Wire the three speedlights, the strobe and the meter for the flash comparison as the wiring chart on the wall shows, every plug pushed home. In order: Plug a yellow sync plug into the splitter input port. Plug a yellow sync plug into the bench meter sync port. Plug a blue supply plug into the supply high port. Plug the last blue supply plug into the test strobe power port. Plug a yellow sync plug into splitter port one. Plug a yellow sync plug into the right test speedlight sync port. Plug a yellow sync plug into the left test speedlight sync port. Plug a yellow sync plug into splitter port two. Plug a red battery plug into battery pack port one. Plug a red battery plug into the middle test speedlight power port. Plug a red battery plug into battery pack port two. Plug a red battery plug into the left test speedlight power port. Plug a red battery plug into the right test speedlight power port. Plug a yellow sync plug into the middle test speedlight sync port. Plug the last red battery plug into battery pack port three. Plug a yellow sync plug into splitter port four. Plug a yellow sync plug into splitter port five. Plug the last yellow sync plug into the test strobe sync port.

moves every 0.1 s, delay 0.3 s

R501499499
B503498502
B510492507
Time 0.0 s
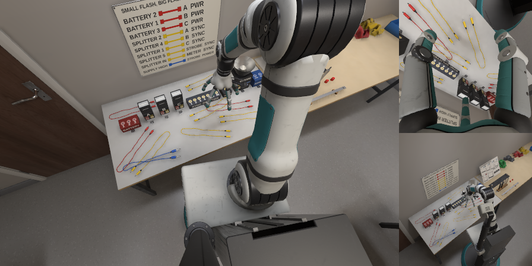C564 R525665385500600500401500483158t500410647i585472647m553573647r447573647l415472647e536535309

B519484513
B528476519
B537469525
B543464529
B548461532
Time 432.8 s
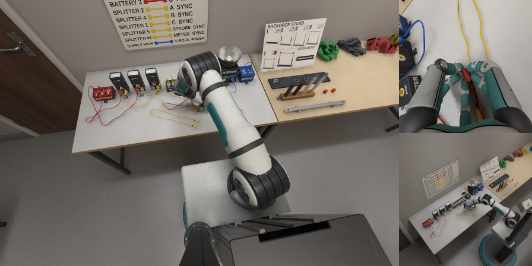C564 R515720412566574514428568485024t500480646i518494645m512516646r488516646l482494646e502593347

hold
R499499499502500491500
R497499499504500483500t500499500i501500500m500501500r500501500l499500500
R497500498503500487500t500498501i502500501m501502501r499502501l498499501
Ri503499501l497499501
Rm501504502r498504502
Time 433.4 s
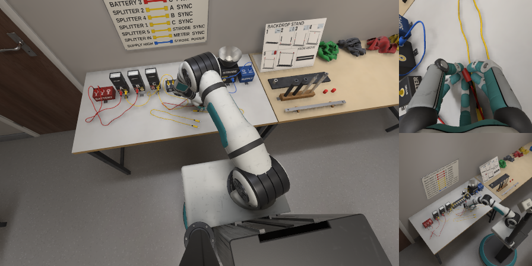C564 R514720412569571514431571485023t500480646i518494645m512516646r488515646l482494646e501595347

Rm501504501r498504501
Rt500502500i499500500m500502501r500502501l502501500
Rt500505500i496502500m498498501r502498501l505502500
Rt500505500
Rt500505500i495502500m497497501r503497501l505501500
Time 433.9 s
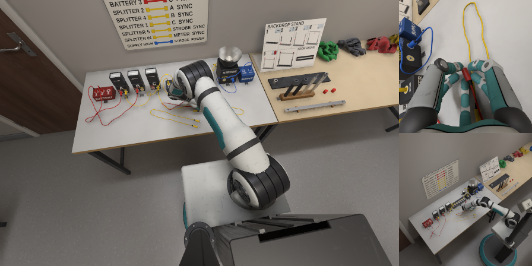C564 R514719412577562516439579487025t500478647i521493646m512515646r488515646l479493647e498600347

Rt500505500i495501500m499501500r501501500l506501500
Rt500505500i495501500l506502500
Rt500505500i495501500l506502499
Rt500506500i495502500l506502500
Ri495502500l506502500
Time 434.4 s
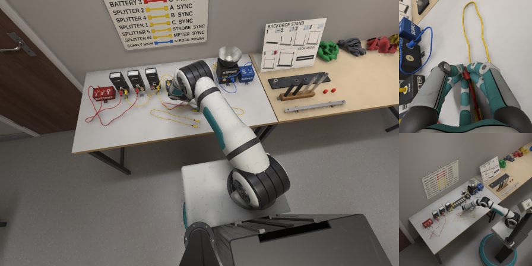C564 R514719412577562516439579487018t500484647i517495647m511513647r489513647l484495647e498601347

Rt500500499i494502499l501500499
Rt500508495i490503494m494493496r506493496l511503493
Rt500520487i475507480m485480484r516480484l527508479
Rt500529478i463511465m477470470r523470470l539511464
Rt500530476i461511461m476468466r524469466l542511459
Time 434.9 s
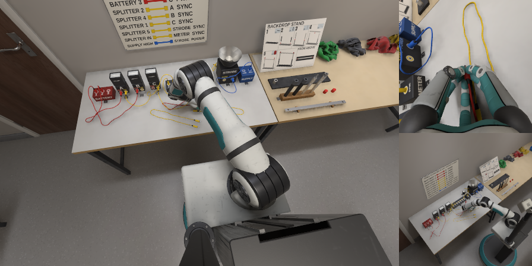C564 R514719412577562516440579487015t500490648i512497648m511514647r489514647l489498649e498601347

Rm476470467l541510460
Rr524471468
R501498500i462510463
R501492500
R501485499
